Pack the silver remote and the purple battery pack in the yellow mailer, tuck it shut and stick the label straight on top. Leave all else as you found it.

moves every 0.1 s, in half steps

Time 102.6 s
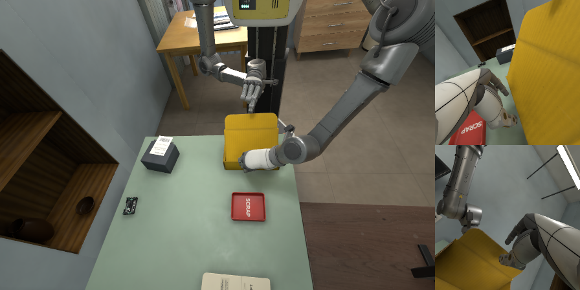C552 R511625376471550418495414449014t515529635i516572635m507548580r489544571e470643493 L508665346492596527600509497032t513482634i516416635m507453580r489456571e590558359

R499522488 L501514517
R498512494
hold
L500498503
R500500503t501503500i500499500
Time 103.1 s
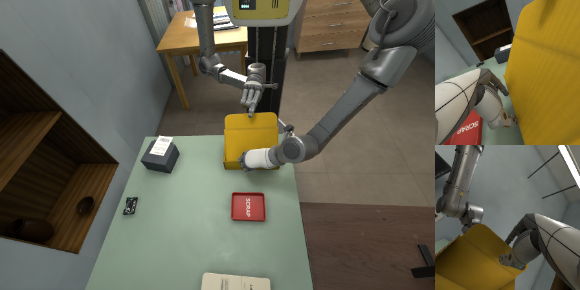C552 R511628374471550418495414449014t515529635i516572635m507548580r489544571e469642491 L508666347492596527600509497032t513482634i516416635m507453580r489456571e591559360

Rt501506500i500496500
R500498503t501506500
Rt501506500i500495500
Rt501505500i500495500
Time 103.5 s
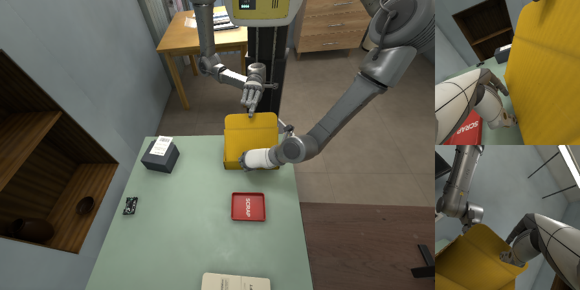C552 R511628374471550418495414449006t516535635i517568635m507548580r489544571e469642491 L508666347492596527600509497032t513482634i516416635m507453580r489456571e591559360

Rt501505500i500495500
Rt501505500i501495500
Rt501505500i501495500 Lt500500499
Rt501505500i501495500
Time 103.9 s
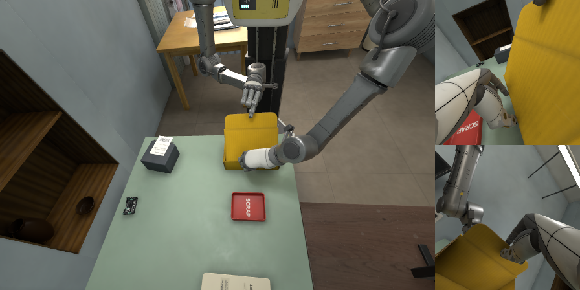C552 R511628374471550418495414449000t517541635i517562636m507548580r489544571e469642491 L508666347492596527600509497031t513482634i516416635m507453580r489456571e591559360

Rt501505500i500495500
Rt501506498i501494498
Rt502518492i503482492m500499498r500500498
Rt504529486i506471485m500500496r500500497
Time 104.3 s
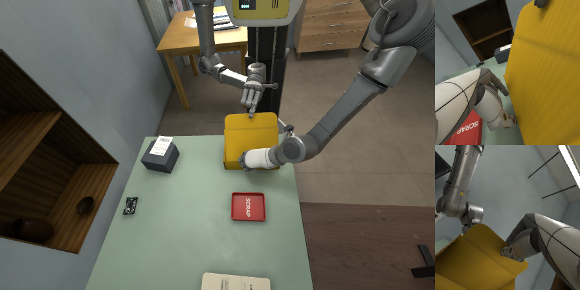C552 R511628374471550419495414449000t517544635i518559635m507547580r489544571e469642492 L508666347492596527600509497032t513482633i516416635m507453580r489456571e591559360

Rt504533483i506469483r500500497 Lt500500501
R500498503498500501500t503532484m500500497r500500497
R499502506484500502500t503531484m500500497r500500497
R499506508470500503500t503531484m500500497r500500497
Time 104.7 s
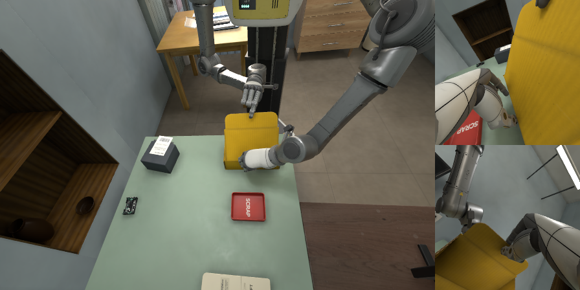C552 R511628374471546416495412453000t518545634i518559635m507547575r489544567e468642491 L509666347492596527600509497032t513482634i516416635m507453580r489456571e591559360

R499508508464500502500t503531484m500500497r500501497
R499508506462500504500t503530484m500500497r500501497
R499508506462500504500t503530484m500500497r500501497
R500508507462500504500t503530485m500500497r500501497
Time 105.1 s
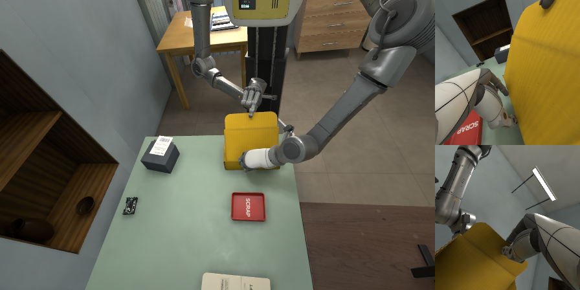C552 R511629375470522407498403478000t518545633i518559635m507548571r489545563e461641485 L508666347492596527600509497032t513482634i516416635m507453580r489456571e591559360

R501510512465498504500t503530485m500500497
R501514514471498502500t503530485m500501497r500501498
R501518517t503530485r500501499 Lt500500499
R502518519498500501500t503530485
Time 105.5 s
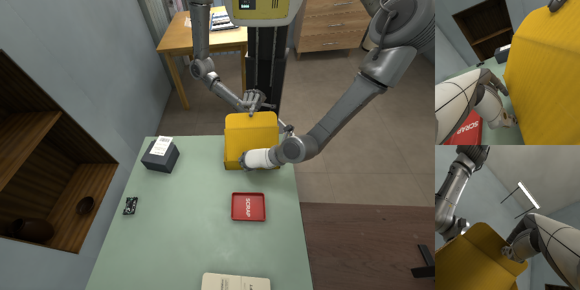C552 R512632378470504405499400497000t518545633i518559635m507548568r489546560e460640481 L508666347492596527600509497032t513482634i516416635m507453580r489456571e591559360

R501518517506502501500t503530485
R501520514509502498500t503530485
R501522512509500498500t503530485 Lt500499500
R499524508510500500500t503529486
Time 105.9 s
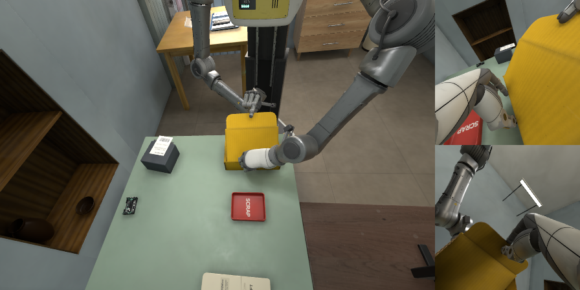C552 R512636381470509405499400491000t518547633i518559635m507549568r489546560e461641485 L508666347492596527600509497032t513483633i516416635m507453580r489456571e591559360

R498526504510500500500t503528486i506468482
R498528501507500500500t502527486
R498530497t502526487i506468483 Lt500498501i501501501
R498532494503500500500t501520491i504475488
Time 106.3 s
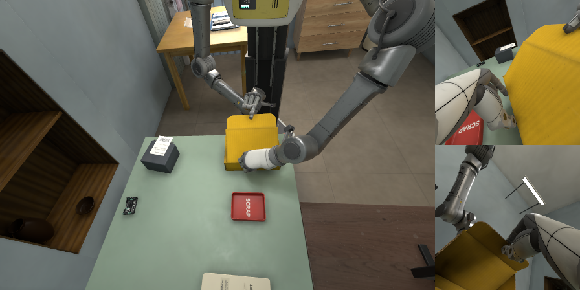C552 R512641383470513406498401487000t518548633i518560635m507549568r489546560e461641487 L509666346492596526600509497032t513483634i516416635m507453580r489456571e591560360

R497532492t500507497i501491497
R497530492t500499500i500501500 Li501501500
R497524492
R496522495 L499500511502500499500
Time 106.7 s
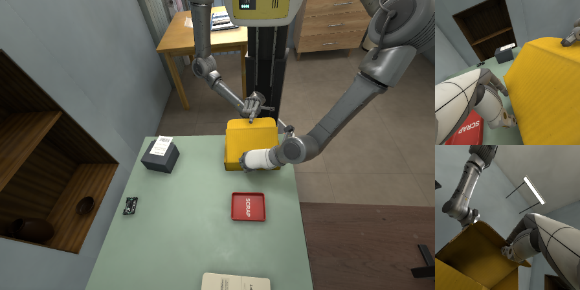C552 R512647383470513406499401486000t518546633i517564636m507549568r489546560e463641486 L509666346492596527600509497032t513483635i516416636m507453580r489456571e591559360

R497522500503500500500 Li501500499
R498520501504500499500t500498500i500500499 Lt500498499
R498522497509500498500t499493500i500502499m500500502r500499502
R497524492514500499500t499491501i500501499m500498509r500499506
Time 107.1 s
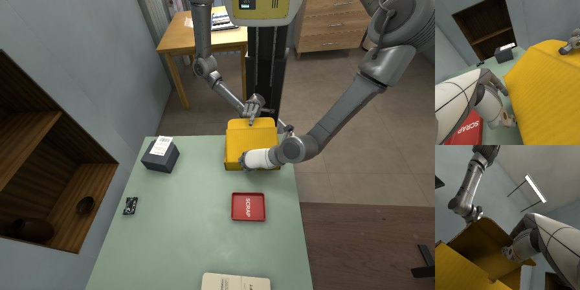C552 R512651383470516406498401483000t518545633i517569636m507549567r489546561e463641486 L508666346493596527600508497032t513482634i516416635m507453580r489456571e590559360

R496524485522500499500t499492501m500499508r500497507
R497522482526500498500t499495501i500495498m499499513r500498507
R496516485i500493498m499500512r500499505
R500502500506500498500i500495499m499502510r500500504
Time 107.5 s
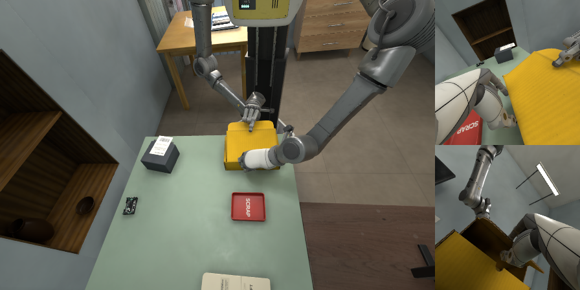C552 R512656380470530409497405470004t516537634i517568635m507547579r489543569e464642488 L508666347493596527600508497031t513482634i516416635m507453580r489456571e590559360

R501482517m500501508 Li501501501
R500464530503500500500i500500499m500500501
R500452530506500501500t500497500i500501500 Lt500500501
R501448527510500500500t499496500i499504501m500500496 Lt500501500i500501500
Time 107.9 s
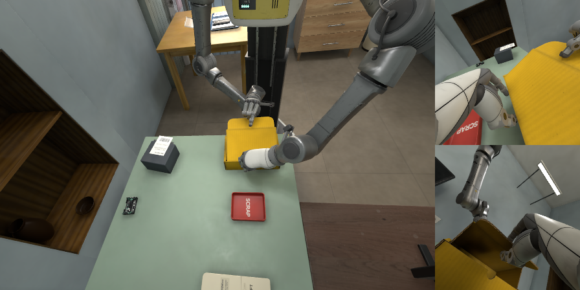C552 R512650384471533410497406466005t516536634i517566634m506548584r489544571e462642494 L508666347493596527600508497030t513481634i517416636m507453580r489456571e590559360

R503448533517500499500t499495500i499504501m500499497 Lt500501500
R505452539525500496500 Li499500500
R502450519530502497500t500496500i500504500m500499498
R500444487533500497500t500498500i500502500
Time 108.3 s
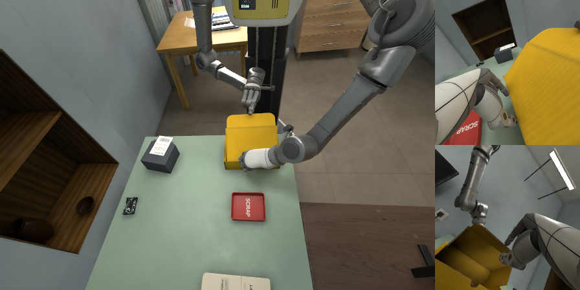C552 R513640390471550418495414449011t515531634i516570635m507547582r489544571e466642505 L508666347493596527600508497031t513482634i516417636m507453580r489456571e590559360

R499446463530500497500t500498500i500503500
R497456457529500498500
R498474471517500499500
hold
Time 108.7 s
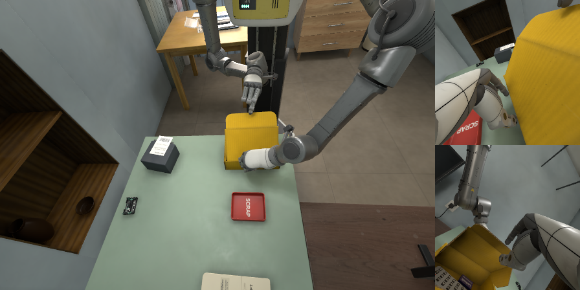C552 R512632383473566430494426433014t515529634i517572635m507547581r489544571e478643503 L509666347493596527600508497031t513482634i516416636m507453580r489456571e590559360

R498496501
hold
hold
hold
hold
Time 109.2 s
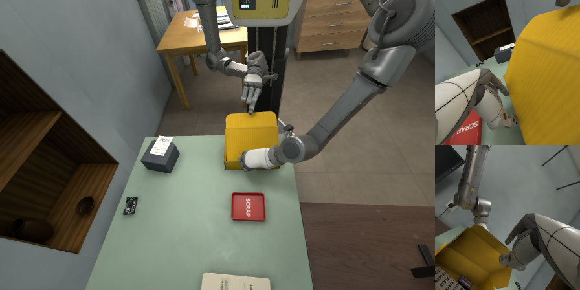C552 R512632383472566430493426433014t515529634i517572635m507547581r489544571e478643503 L508666347493596527600508497031t513482634i516416636m507453580r489456571e590559360

L498498501
R500498503 L498498501
hold
hold
R499508483504498499500
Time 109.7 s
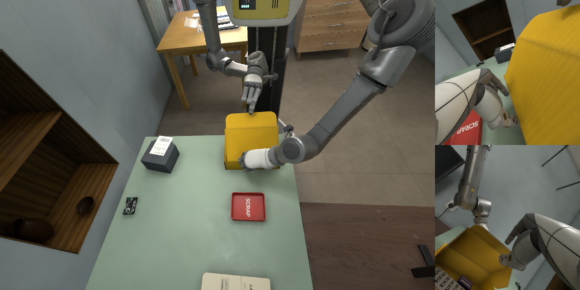C552 R512632383472566430494426433014t515529634i517572635m507547581r489544571e478643503 L508666347493596527600508497031t513482634i516416636m507453580r489456571e590559360

R497518467506496498500
R498524474507496500500e492502473
R497528490509498498500e492502486
R497530500509500498500
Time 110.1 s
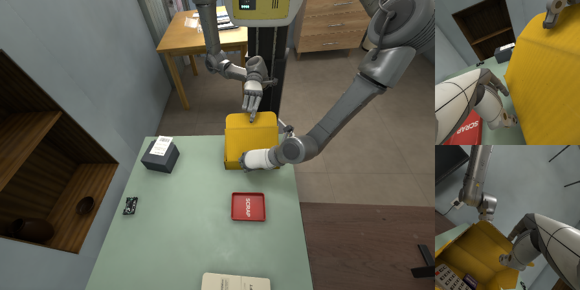C552 R512637377474570433495430429014t515529634i517572635m507547580r489544571e478643498 L508666347493596527600508497031t513482634i516416636m507453580r489456571e590559360

R498532504510500500500
R498534501512500499500
R498538494512500499500
R499534496510500500500i500498500m500501501 Li500500499
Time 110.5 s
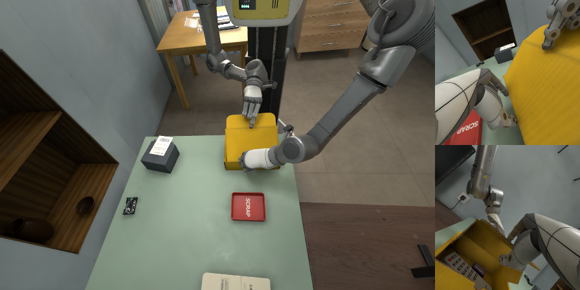C552 R512644377475575439494436424015t515529634i516574635m507547580r489544571e479643498 L508666347493596527600508497031t513482634i516416636m507453580r489456571e590559360

R499532498507500500500
R500530503i500497500
R499530506497500500500
R497532510488500501500
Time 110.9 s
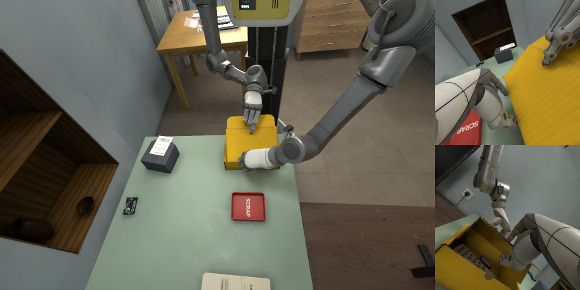C552 R512652377475576440494437422015t515529634i516574636m507547580r489544571e479643499 L508666347493596527600508497031t513482634i516416635m507453580r489456571e590559360

R498534514483500501500t500499500
R498534514t500499500
R499528511502500499500t500497500i500499500
R496520508517500499500t500497500
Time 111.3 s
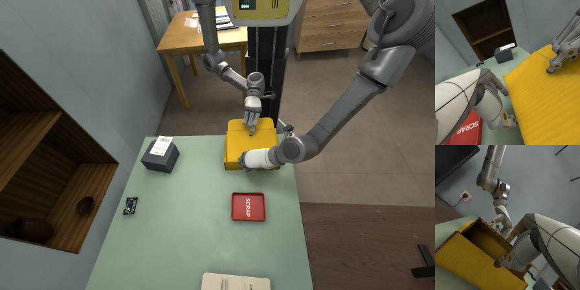C552 R512658380474572435494432427018t515527634i516575636m507547580r489544571e475643501 L508666347493596527600508497031t513482634i516416635m507453580r489456571e590559360

R495514506530500497500e528500501
R498516507536500498500t499497500i500500499 Li500500501
R499520508536500498500
R499524508526500498500 Lt500501501
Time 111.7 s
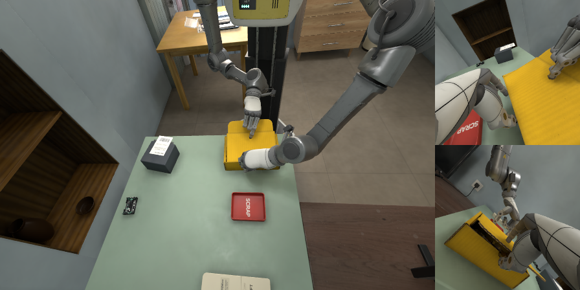C552 R512662382476585453494451413025t514522634i516579635m507548581r489544571e482643502 L508666347493596527600508497031t513482634i516416636m507453580r489456571e590559360

R499526506517500499500 Li501501500
R498518504510500500500t500505500i501495500m500499499
Rt501510499i502490499m500499497r500500498
R498504501t501511498i502488498m500500496r500500497
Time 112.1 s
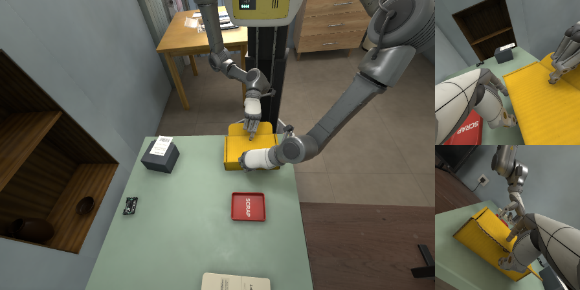C552 R512665383476588459494456410024t514524634i515582636m507547580r489544571e483643502 L508666347493596527600508497031t513482635i516416636m507453580r489456571e590559360

Rt501510498i502486498m500500496r500500497
Rt500508499i502485498m500500497r500500497
Rt500508499i502485498m500500497r500500497 Lt500501499
Rt500508498i503484497m500500497r500500497
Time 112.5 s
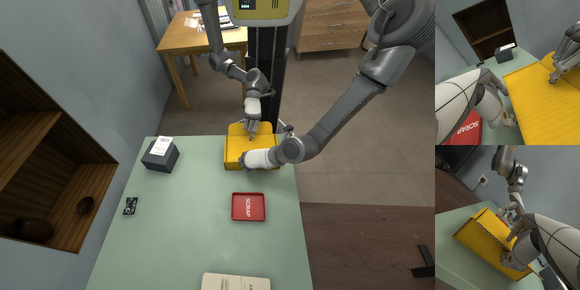C552 R512665382476588459494456410017t515530633i515581636m507547575r489544567e483643501 L508666347493596527600508497032t513482635i516416636m507453580r489456571e590559360

Rt500509498i503482497m500500497r500501497
Rt500505499i503484497m500500497r500501497
Rt499501500i502487498m500500497r500501497
Rt499498501i502490499m500500497r500501497
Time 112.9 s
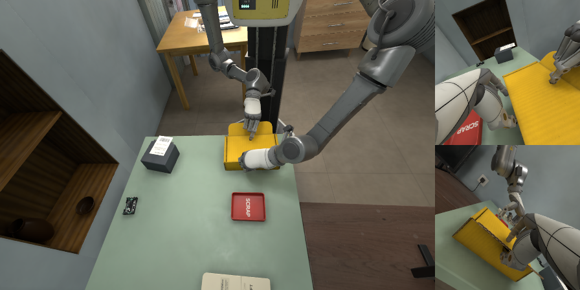C552 R512665382476588459494456410014t516533632i516580635m507547571r489545563e483643501 L508666347493596527600508497032t513483634i516416636m507453580r489456571e590559360

R498504501504502499500t499498501r500501499 Lt500499500
R500500503502506496500t498495501i501495499m500500503r500499503 Li500500499
R500496503504508495500t499493501i501498500m500500507r500498507
R501496504t498489501i500503500m500501508r500497508
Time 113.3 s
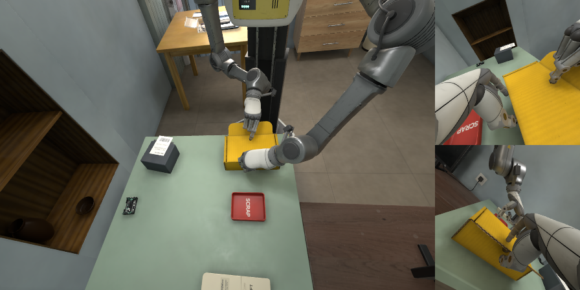C552 R512664383477589460490457410021t515526634i516580635m507547573r489544565e485643502 L508666347493596527600508497031t513482634i516416635m507453580r489456571e590559360

R500498507504502499500t499494501i499500500m500500507r500499506
R500498507504502499500t499493500i500503500 Li501501500
R499498506504502499500i501500500
R499498506507500500500t499494500i501503500m500500501e494500489 Li501501501
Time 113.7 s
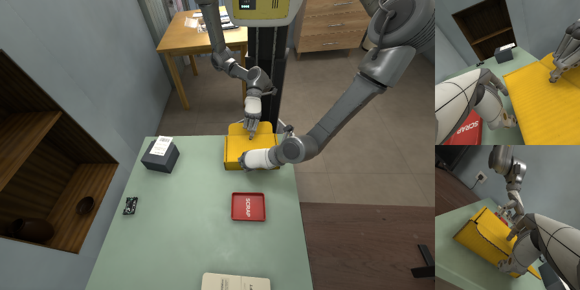C552 R513664384477590462489459409033t513516634i516585636m507547580r489543571e486643502 L508666347493596527600508497031t513482634i517416635m507453580r489456571e590559360

R500498507507500500500t500497500i501501500e491500485
R500498507507500500500t499495500i500504500e496500488
R500498507509500498500e501500489
R500498507509500498500t499494499i500505499e497500487
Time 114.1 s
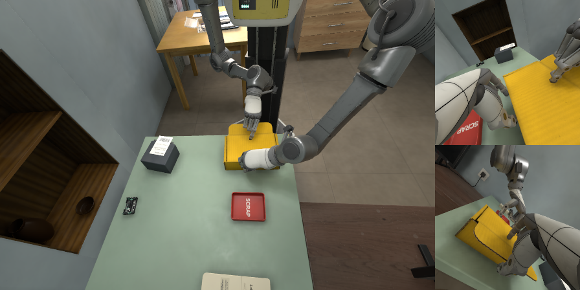C552 R513664385478592467489464407041t512511634i516590636m507547580r489543571e485643500 L508666347493596527600508497031t513482634i517417636m507453580r489456571e590559360

R500498507510500500500t500497499e495500484 Li499500500
R499496508510500500500t499496500i500507500
R500496507510502500500t499494500i500508500
R499494506512502499500t499494500e501500482
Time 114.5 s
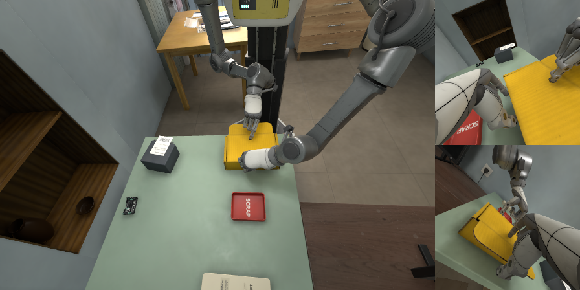C552 R513664387478594474488471405050t511506634i516598635m507547580r489543571e485643498 L508666347493596527600508497031t513482634i516416636m507453580r489456571e590559360

R498492504516500498500i500504500e492500466
R498488501526500498500e493498445
R499484498534500499500e495494425
R499482496537500499500i500499500e489488410
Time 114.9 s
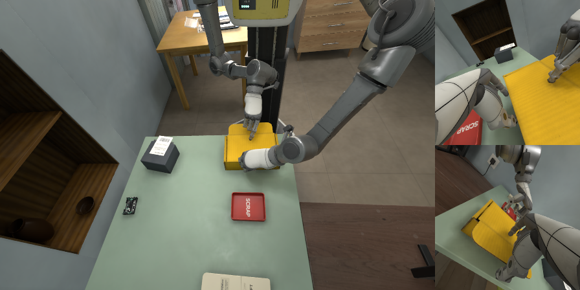C552 R513662387479597491488489401057t511502633i516602635m507547580r489543571e484642488 L508666347493596527600508497031t513482634i516416636m507453580r489456571e590559360

R498482494539500498500e487482404
R500482493539500498500e492478408
R499484496533500497500i501497501e498480426
R499490498
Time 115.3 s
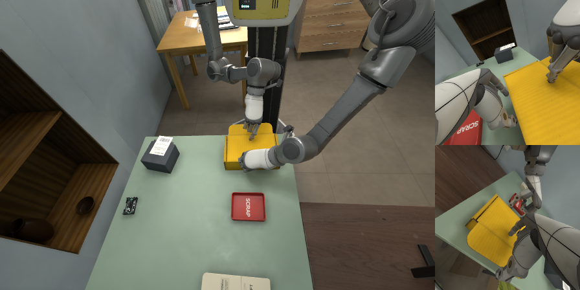C552 R513658387481596518488516402057t511502633i516602635m507547580r489543571e481639470 L508666347493596527600508497031t513482634i516416636m507453580r489456571e590559360

R498496501504500499500
hold
hold
hold
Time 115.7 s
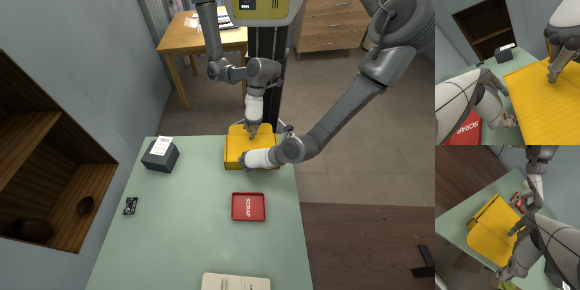C552 R513658387481596520488518402056t511502633i516600636m507547580r489543571e482638469 L508666347493596527600508497031t513482634i516416636m507453580r489456571e590559360

R500498500504502499500t501503501i500499500e496494485
R499498498507502500500t501506501i500496500e493492475
R498498497506500501500e488492474
R496500495503500500500i500496500e485492477
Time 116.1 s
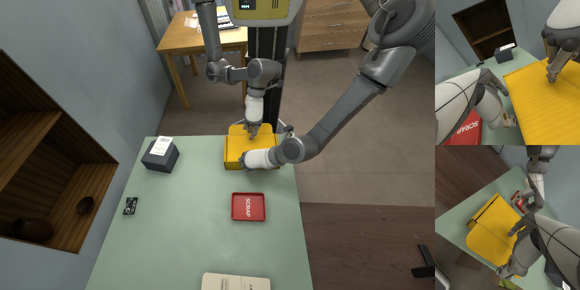C552 R513658386481595523487521403050t511506634i516598636m507547580r489543571e480637465 L508666347493596527600508497031t513482634i516416636m507453580r489456571e590559360

R498500497t501502500i500496500e483492481
R498500497i500496500e483494485
R497502500497500500500t501502500i500496500e488498491
R497502500t501504500i500494500
